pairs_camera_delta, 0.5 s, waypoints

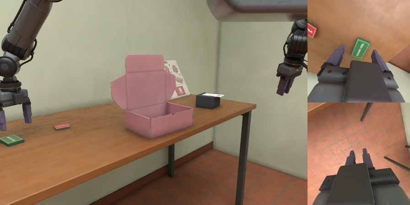R 562 -50 975, 1 84 54, 87 -28 42, 26. L -507 77 825, 1 98 22, -44 20 -88, 85. Base. Camera 326, 0 -98 -22

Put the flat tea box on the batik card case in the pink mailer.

R: position x=+0 y=+0 z=+0 | L: position x=-30 y=+40 z=+13 rotation rx=+0.2 ry=+9.8 rz=+2.3 | base forward=+0 left=+0 turn_left=+0.0
